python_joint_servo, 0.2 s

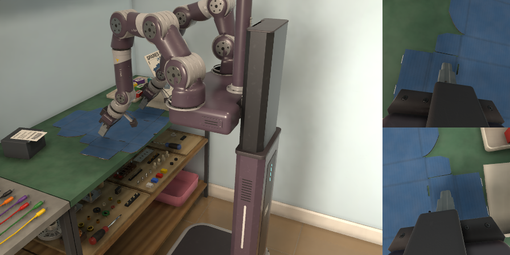R joints -2 13 85 67 0 -20 -4, 483 -177 52, 58 2 -82, 7 -100 3, 0. L joints -13 38 42 99 17 -34 1, 480 130 51, 57 4 -82, 9 -100 2, 0. Torso joints 764. Base. Camera -436 1168 731, 39 -81 -44, -90 -44 0
right.servo_j([-0.029, 0.219, 1.483, 1.172, 0.006, -0.351, -0.062])
right.gripper.move(0.000)
left.servo_j([-0.226, 0.671, 0.726, 1.735, 0.297, -0.601, 0.024])
left.gripper.move(0.000)
torso.move(0.764)
base.move(0.000, 0.000, 0.000)

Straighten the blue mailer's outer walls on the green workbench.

right.servo_j([-0.035, 0.293, 1.490, 1.105, -0.048, -0.408, 0.015])
left.servo_j([-0.232, 0.693, 0.765, 1.728, 0.289, -0.710, 0.032])
